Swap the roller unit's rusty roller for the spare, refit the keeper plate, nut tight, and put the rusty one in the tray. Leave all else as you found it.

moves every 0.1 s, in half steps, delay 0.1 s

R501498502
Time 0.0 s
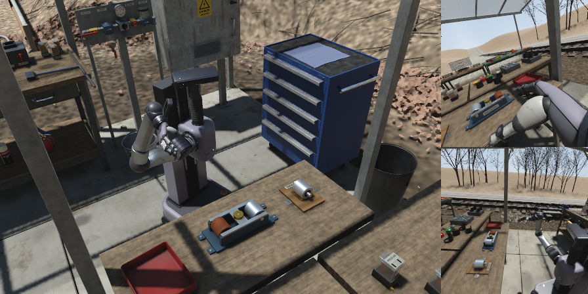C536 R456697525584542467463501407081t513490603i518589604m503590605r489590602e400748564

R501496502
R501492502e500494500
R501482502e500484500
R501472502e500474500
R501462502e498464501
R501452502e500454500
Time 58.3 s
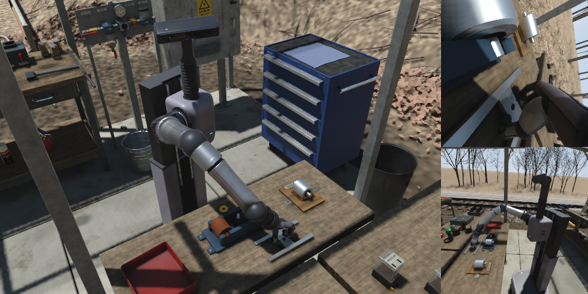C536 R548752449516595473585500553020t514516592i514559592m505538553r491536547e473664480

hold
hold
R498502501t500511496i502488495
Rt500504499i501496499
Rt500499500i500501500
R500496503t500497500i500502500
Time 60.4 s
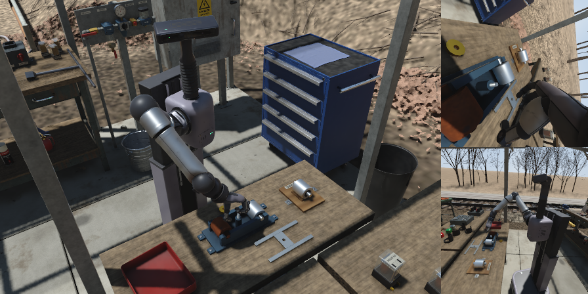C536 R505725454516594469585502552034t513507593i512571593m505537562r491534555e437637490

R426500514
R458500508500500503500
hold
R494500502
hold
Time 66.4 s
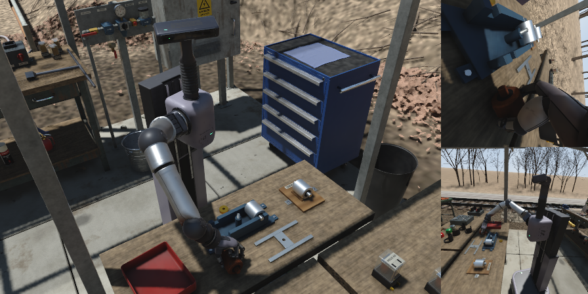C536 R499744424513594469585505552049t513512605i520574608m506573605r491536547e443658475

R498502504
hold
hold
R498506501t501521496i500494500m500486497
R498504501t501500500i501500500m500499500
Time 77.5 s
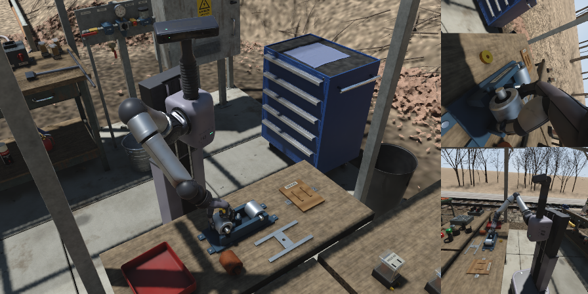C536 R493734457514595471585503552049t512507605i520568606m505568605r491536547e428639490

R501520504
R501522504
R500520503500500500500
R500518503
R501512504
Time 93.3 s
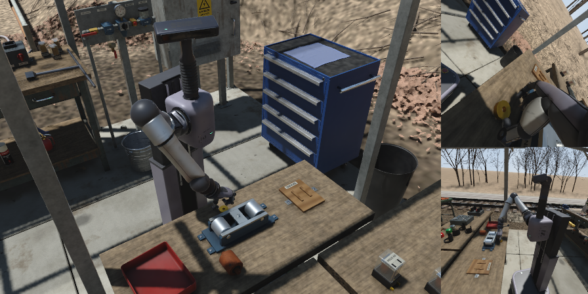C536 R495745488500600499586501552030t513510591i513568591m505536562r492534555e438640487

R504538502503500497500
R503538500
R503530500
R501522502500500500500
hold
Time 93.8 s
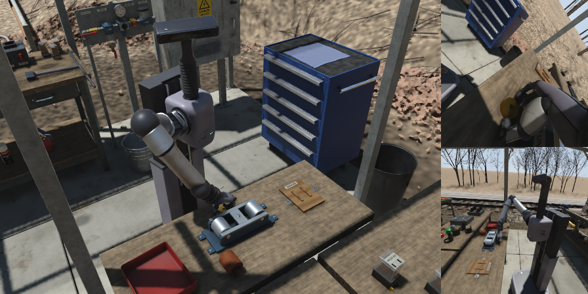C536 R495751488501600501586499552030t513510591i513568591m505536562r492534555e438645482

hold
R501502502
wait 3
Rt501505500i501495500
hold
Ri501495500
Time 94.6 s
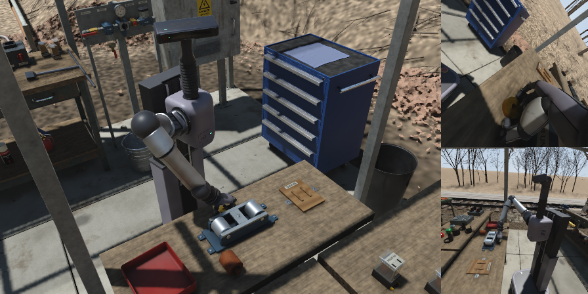C536 R495752488500600500586499552030t513510591i513568591m505536562r492534555e438647481

Rt500504500i500495500
Ri500495500
Rt500503500i500495500
Rt500498500i500499500
Rt500501499i500497499
Rt501505499i501494498m500500497r500500498
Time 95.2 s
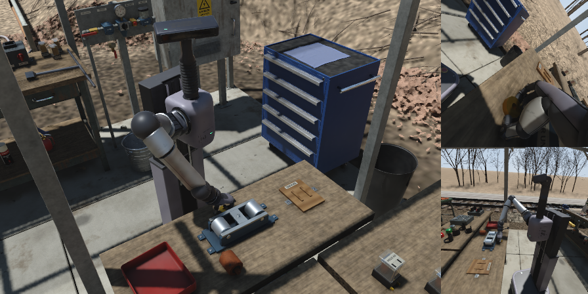C536 R495753488501600500585499552021t513514591i514560591m505536562r492534555e438647481

Rt501509498i501492497
R501494502r500500497
R501484502t501509498i502491497m500500497
R501474502500496500500r500500498
R500466503500486500500m500500497r500500498
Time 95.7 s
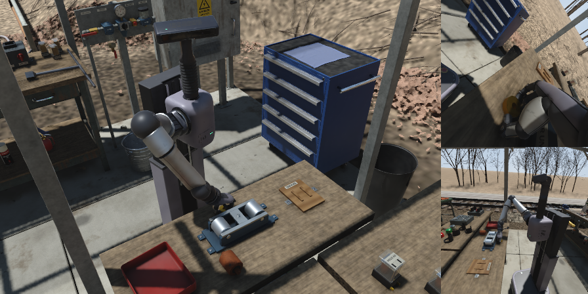C536 R496752488501600500585499552018t514517591i514559591m505536558r492534552e438646482

R500452503500470500500i501490497m500500497r500500498e525460531
R501436502500450500500
R503424500500432500500m500500498r500501498
R504416499498422501500
R506420492498416501500
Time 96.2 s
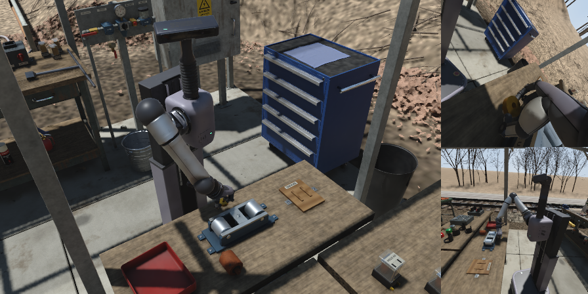C536 R496741488501600501568499573018t514517591i514559592m505537554r492534549e442639487

R512430480498414501500t500508497m500501499r500501498
R521448465501414502500e557510497
R530466448501414502500
R538480436501414502500
R543490429500414500500
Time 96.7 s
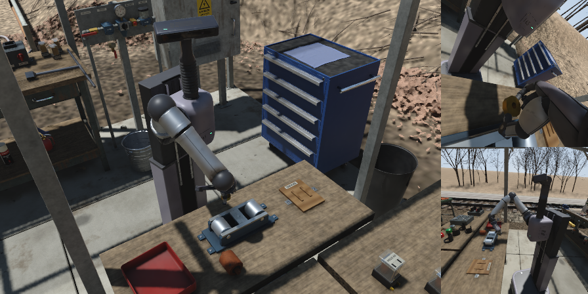C536 R499730482500600500516500599019t514517591i514560592m505537553r492536547e451637490

R543498426500414500500
R541504430500416500500
R534512444500426500500
R522518464498440501500
R512520483498458501500
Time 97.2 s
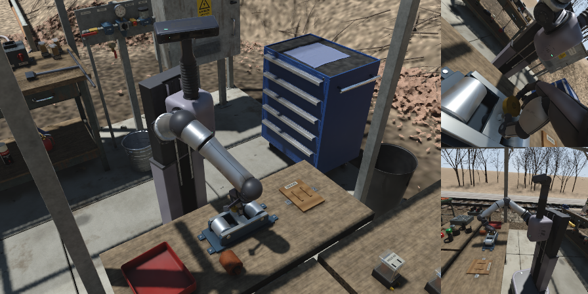C536 R507730468500600501461499592019t514517591i514560592m505537553r492536547e467649485

hold
hold
hold
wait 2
R503500503
R504504502
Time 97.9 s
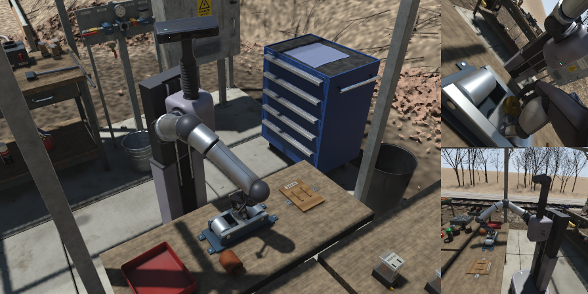C536 R508733466499600500449499586019t514517591i514560592m505537553r492536547e471653485

R505508503t499508498i502489496r500501500
R505508503
R503508503
R503508503
R500506503
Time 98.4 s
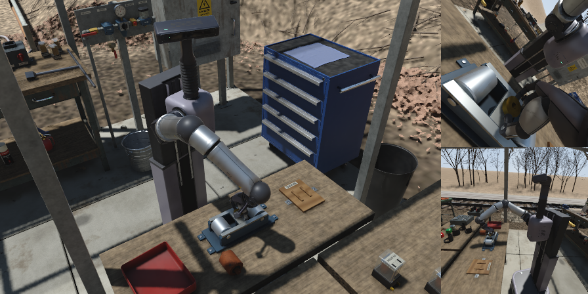C536 R508734466499600500449499586019t513517591i514559592m505537553r492536547e472654485

R500504503
hold
hold
R501500502500544500500e486496496
R503500500499588498500
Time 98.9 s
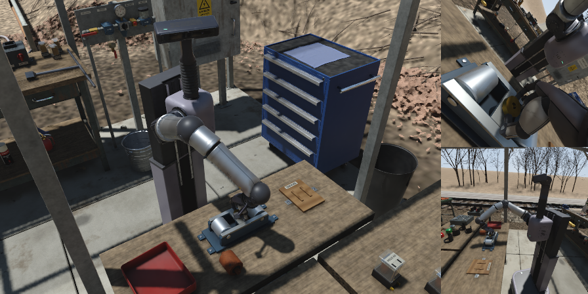C536 R508735466499600500449499586019t513517591i514559592m505537553r492536547e472654484

R503498500499626498500
R502498499500640500500
R502498499500646500500e422458499
R502498499500646500500
R502498499498646501500
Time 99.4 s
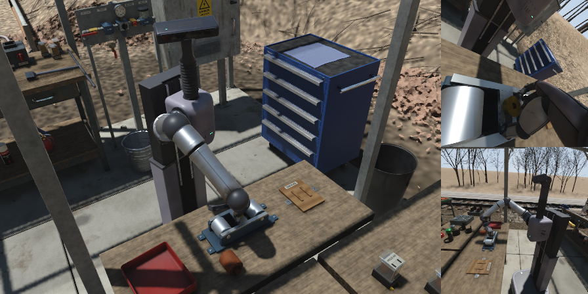C536 R509735466500600500530500596019t513517591i515559592m505537553r492536547e461650482

R500498500500646500500
R500498500500648500500e438444535
R500498500500648500500
R499498498500648500500
R497498500500646503500
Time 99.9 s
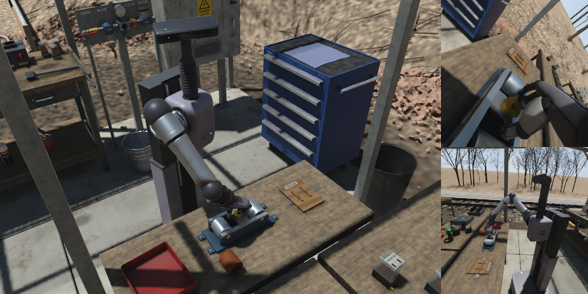C536 R509735465500600500593500537019t512516592i515558592m505537553r492536547e448639488

R497498500498646501500
R497498503500646503500t503509497i501491496
R497498503498646501500e495504497
R497498503498646501500
R498496504498646501500
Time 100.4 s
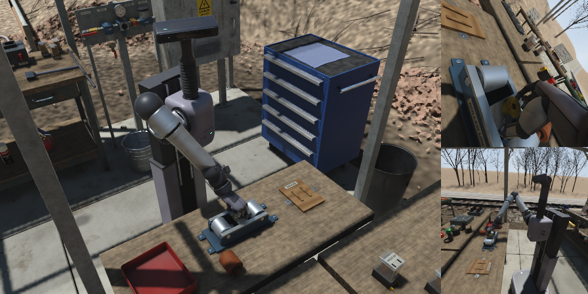C536 R508735465499600501575501434019t513516592i514559592m505537553r492536547e441636491

R498496504498646501500
R501496504498646501500
R501496504498646501500
R502496506498646501500
R504498505498646501500
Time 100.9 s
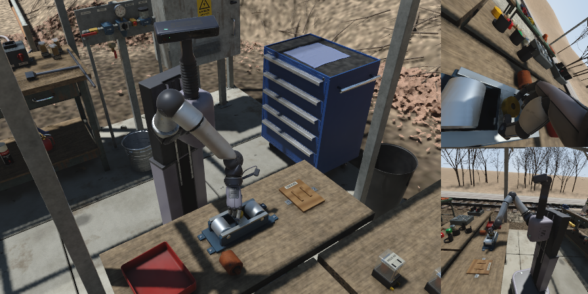C536 R507735465500600501495501400019t514516592i514558592m505537553r492536547e457635494

R504498505498646501500
R504496505500646500500
R505496503500646500500
R505496503500646500500
R504496502500646500500
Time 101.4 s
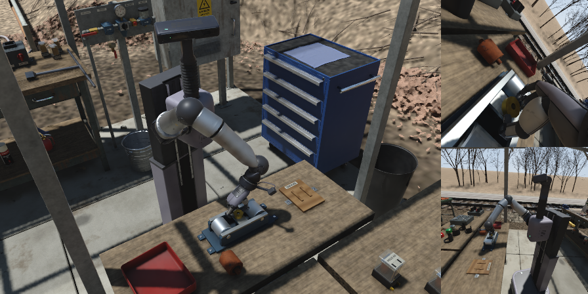C536 R507735466500600501409500458019t514516592i514558592m505537553r492536547e472643493

R504496502500638500500
R503496500500602500500
R503496500499560498500
R502496499
hold
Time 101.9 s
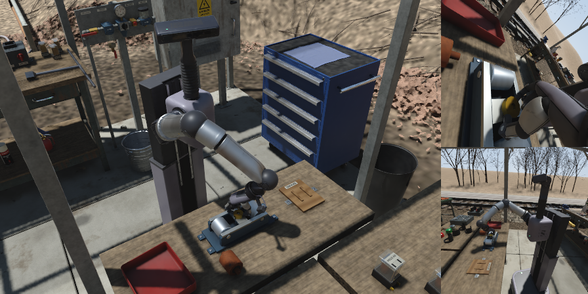C536 R507735467500600501404500530019t514516592i514558592m505537553r492536547e475652488

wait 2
Rt500507497i501493497
R502496499499496498500t500502499i500498499
R502494499499482498500t500499500i500501500
R500494500499462498500t500497500i500502500
R499496498499428498500t500496500i500503500
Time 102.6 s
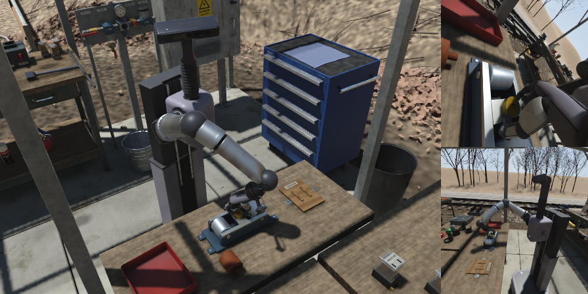C536 R508735467500600501405500531020t513516592i514559592m505537553r492536547e475652488

R499498498499396498500t499496500i500504500
R500500500500372500500t498494499i499507499m500499504r500499504
R500498500500362500500t499498499m500500505r500497505
R500498500500358500500t500500499m500500505r500498506
R502498499500358500500t501502499m500500505r500499504
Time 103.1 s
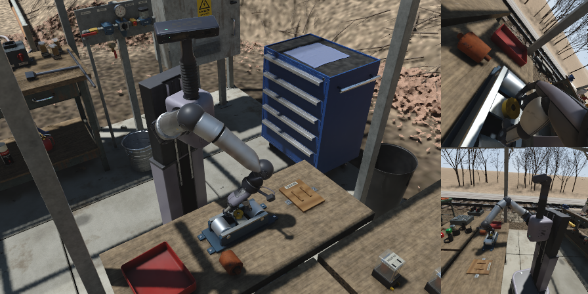C536 R507735466500600501406500466030t512509591i513567591m505537556r492535550e472646491

R503498500500358500500r500500503
R503498500500358500500m500500503r500500502
R501498502500356500500
R501498502500356500500m500500501r500500501e406478492
R503498503499356498500
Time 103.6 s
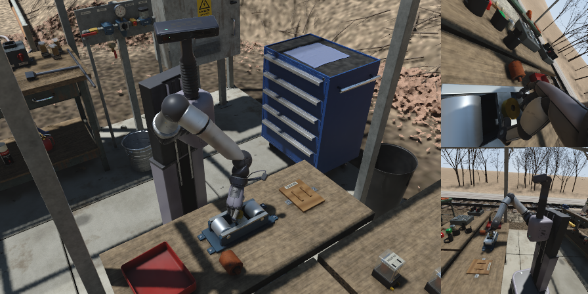C536 R507735465500600501475501403029t513511590i513568591m505537562r492534555e459638492

R503498503499358498500
R504500505499358498500
R504500505500358500500
R504500505497356500500
R505498503499356498500
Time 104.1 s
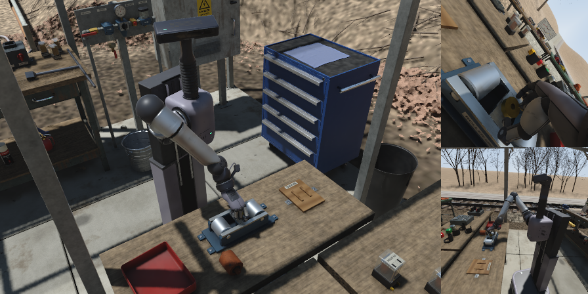C536 R508735465500600501558501418029t513511590i513568591m505537562r492534555e441637490

R504496502499356498500
R501498504500356500500e557504500
R499498506500358500500
R498500507501358502500
R498498507501358502500e559546465
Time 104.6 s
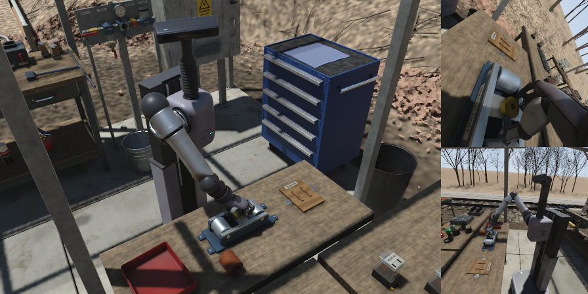C536 R509735465500600499599500512029t513511590i513568591m505537562r492534555e446636490

R498500507501356502500
R498500507501358502500
R498500507501358502500e572556478
R497498505501358502500
R498498507501358502500
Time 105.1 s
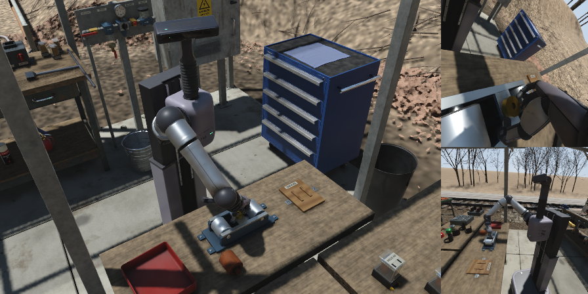C536 R508735465501600499546501589029t513511590i513568591m505537562r492534555e458646484

R499498506501358502500
R499498506501366502500e569526516
R498498504501402502500
R500498503501442502500
R500498503
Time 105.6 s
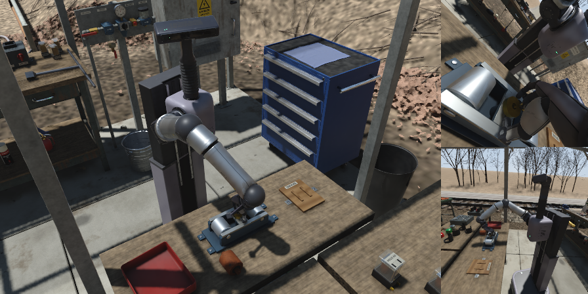C536 R508735466501600500458500591029t513511590i513568591m505537562r492534555e472653485

hold
hold
hold
Rt500503500i500496500
Rt501505500i501495500
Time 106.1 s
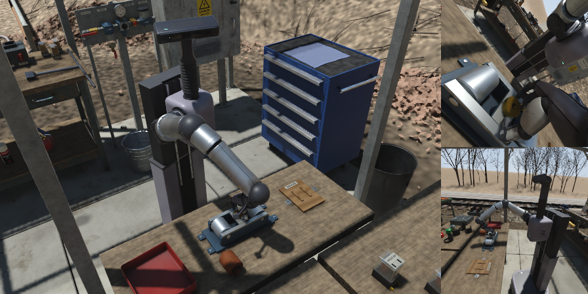C536 R508735466500600500448500586028t513511590i513568591m505537562r492534555e473653486

hold
Ri501495500
Rt500502500i500495500
Rt499497500i500495500
Rt499500500i500498500
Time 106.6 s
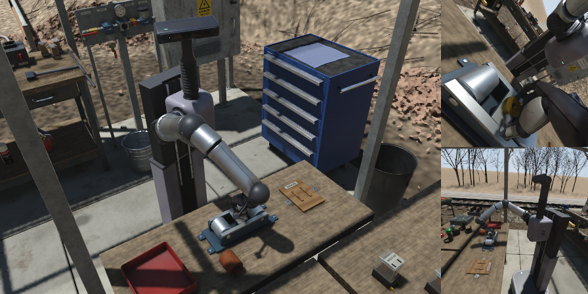C536 R508735466500600500449500586021t514516591i514562591m505537562r492534555e473653486

Rt500505499i501496498m500500497r500500498
R501498502500508500500t500508498i501493497
R501500502499544498500t501507498r500500497
R501498502499588498500t501509498i501490497m500500497
R500498500500622500500r500500498
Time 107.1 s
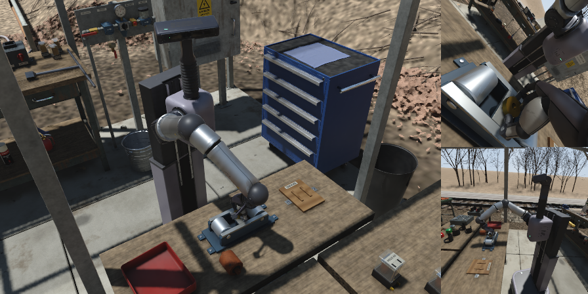C536 R508735466500600500453500588019t513517590i514560591m505537560r492534553e473653486

R500498500500640500500m500500497r500500498e430468490
R502498499501644502500m500500497r500500498
R502498499500646500500
R502498499502646499500m500500498r500500498e425446519
R500498500502648499500
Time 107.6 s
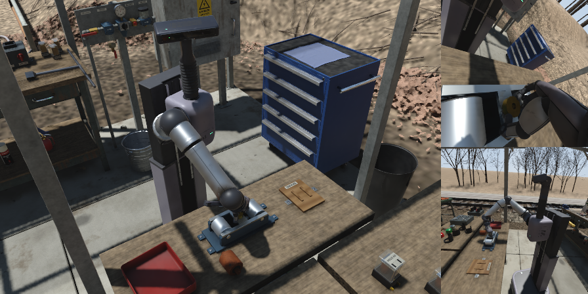C536 R508735466500600499548501588019t513517591i514560591m505537555r492534550e460647484

R500498500502648499500m500501498r500501498
R500498500500648500500
R499498498500646500500
R499500498501646502500
R497500500501646502500r500501499
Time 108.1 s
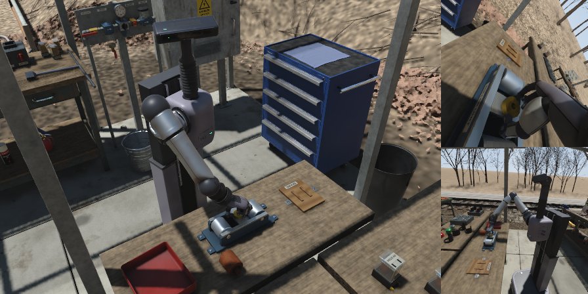C536 R508735465501600500600499507019t513517591i514559591m505538553r492535548e446637490

R498500501500646503500e447516486
R498500501500646503500
R498500501500646503500
R498500501498646501500
R498498501497646500500
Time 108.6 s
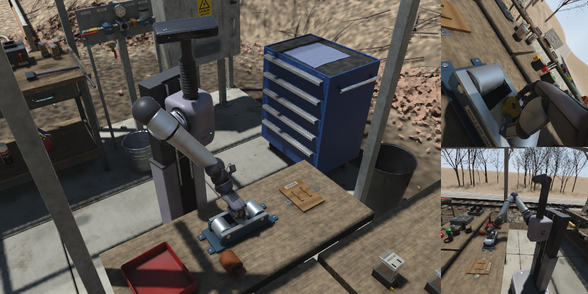C536 R508735465499600501568501427019t513517591i514559591m505538553r492536547e439638489

R500498503497646500500
R500500503497646500500
R503500503498646501500
R503500503498646501500
R503500503500646500500
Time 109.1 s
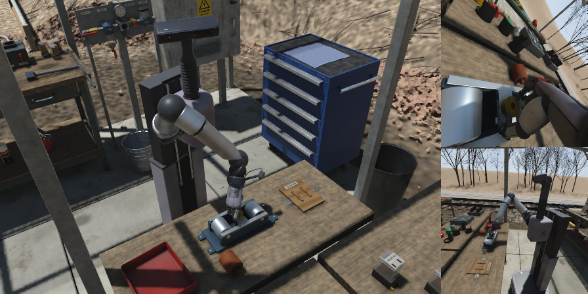C536 R507735466500600500476501403019t513516591i514559591m505538553r492536547e458639491

R503500503500646500500
R504500502500648500500
R504500502500648500500
R503500500500648500500
R503500500500640500500
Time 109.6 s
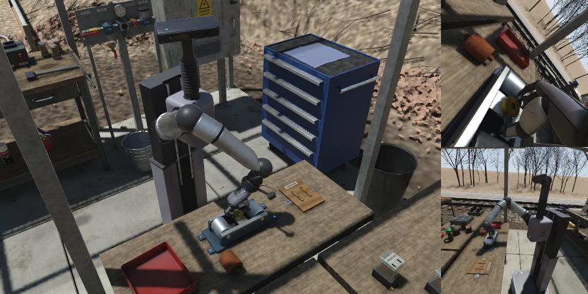C536 R507735466500600500403500477019t513516591i514559591m505538553r492536547e471647489

R503500500500602500500
hold
hold
R499500498500508500500
hold
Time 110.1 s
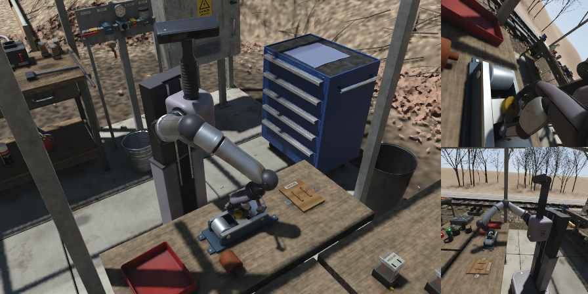C536 R508735467500600500405500531019t512517591i514559591m505538553r492536547e473653486

hold
R499498498499500498500t502507497i501494498
R499498498499498498500t500502499i500498499
R499498498499484498500t500499500i500501500
R499498498499462498500t500498500i500502500e504486512
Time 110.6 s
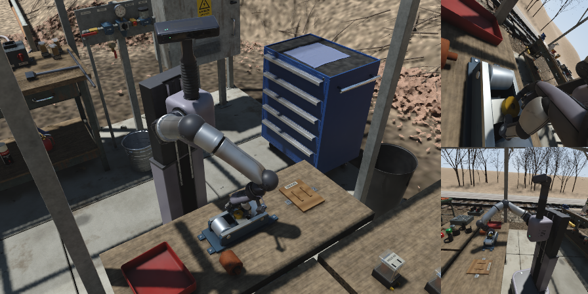C536 R508735467500600501405499531020t513516591i514560591m505538553r492536547e473654486

R499498498499426498500t499496500i499503500
R499500498499394498500t498496500i500504500
R499500498499372498500t498495500i499506500m500499504r500499504
R500498500500362500500t500498500m500500505
R502498499500358500500t501500499m500500505r500499505e460450520
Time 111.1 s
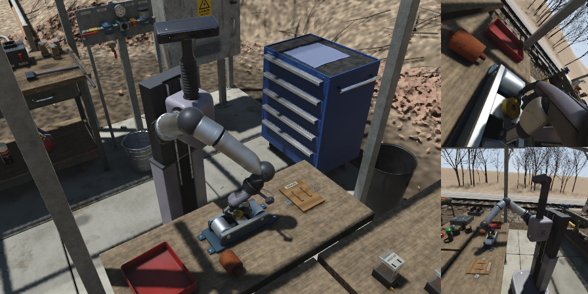C536 R507735466500600500403500475028t511510591i513566592m505537555r492535549e472649489

R502498499500358500500m500500505r500499504
R502498499500358500500t501501499m500499504r500499504
R501498502500358500500m500499503
R501498502500356500500m500500502
R503498503500356500500
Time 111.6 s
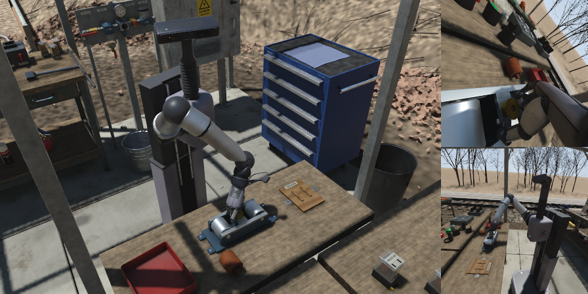C536 R507735465500600500466500406028t513511590i513567592m505536561r492534555e462640491

R503498503500356500500
R503500503500358500500
R503500503500358500500
R505500503499358498500
R505498503499356498500
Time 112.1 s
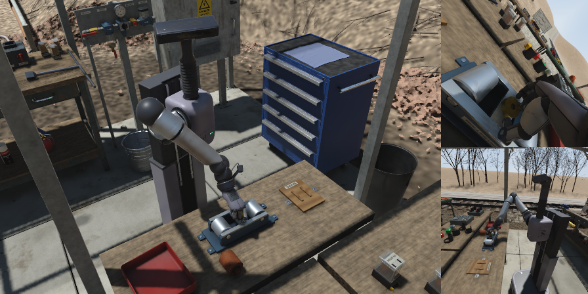C536 R507736465499600501558501418028t513511590i513567592m505537562r492534555e442639488

R505498503499356498500
R504496502499356498500
R504496505499356498500
R501496507500356500500
R498498507501358502500
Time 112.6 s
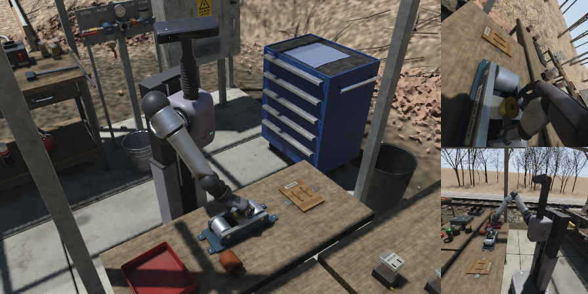C536 R509735465500600499600500502028t513511590i513567592m505537562r492534555e446635492

R495500507501358502500
R498500507501358502500e561552464
R498500507501358502500
R498500507501358502500
R498500507501358502500e575552488
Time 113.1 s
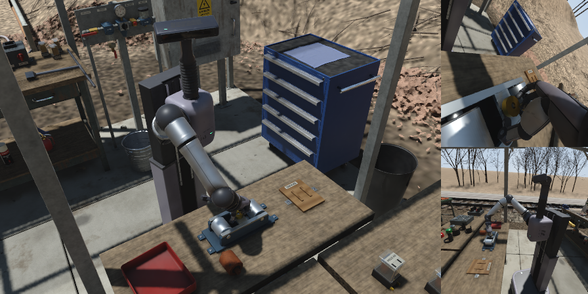C536 R509735465501600499555501584028t513511590i513567592m505537562r492534555e457644486

R497498505501358502500
R498498504501358502500
R499498506501366502500
R499498506501402502500
R500498503501442502500
